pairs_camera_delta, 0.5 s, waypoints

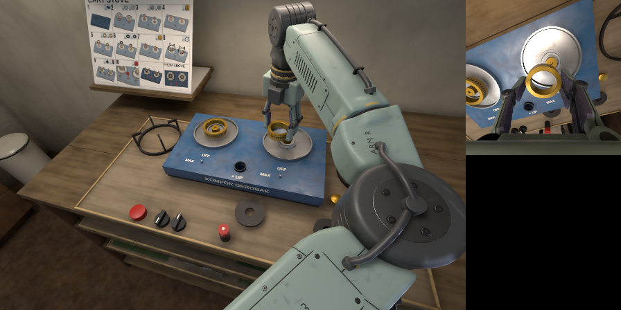R 124 -76 598, 7 67 74, 80 41 -44, 60. Base. Camera 554, -8 -67 -74

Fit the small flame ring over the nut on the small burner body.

position x=+29 y=+2 z=+17 rotation rx=+0.1 ry=+0.2 rz=-0.6 grip=-9 | base forward=+0 left=+0 turn_left=+0.0
